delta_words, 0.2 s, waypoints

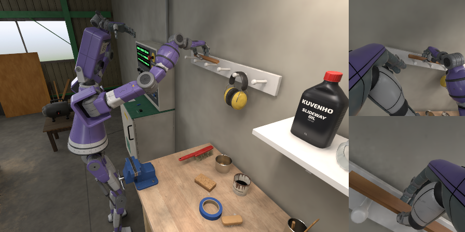R 179 225 1225, 50 83 26, 75 -56 35, 15, tips 14 29 125, 21 59 125, 4 60 125, -12 60 122. L -307 110 1297, 50 55 -67, -85 15 -51, 96, tips 15 12 123, 21 -106 124, 4 -106 125, -13 -107 122. Camera 861, 0 47 88, 100 0 0

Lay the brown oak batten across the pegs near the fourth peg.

R right 3 down 8 away 1 tipaway 0 close 15t501516495i499491497m500496498r500497499 L right 0
